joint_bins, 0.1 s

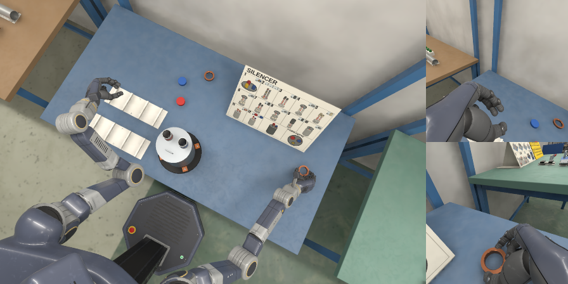R joints 50 45 -58 42 1 -28 102, 659 -506 13, 64 16 -75, 25 -97 0, 28, tips 16 17 124, 16 76 125, 6 44 67, -10 40 59, -21 40 54. L joints -11 48 38 112 -15 -98 29, 550 321 335, 52 -37 -77, -58 -82 0, 17, tips 15 -31 125, 23 -63 125, 6 -63 125, -10 -40 66, -22 -39 59. Torso joints 590. Base. Camera 382 -155 1260, 16 8 -98, 46 -89 1

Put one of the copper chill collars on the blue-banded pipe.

133 128 128 140 132 119 122 36 128 128 128 128 128 128 128 128 127 128 128 128 128 128 127 128 128 128 128 128 128 128 45 128 128 128 128 128 128 128 128 128 128 128 128 128 128 128 128 128 128 128
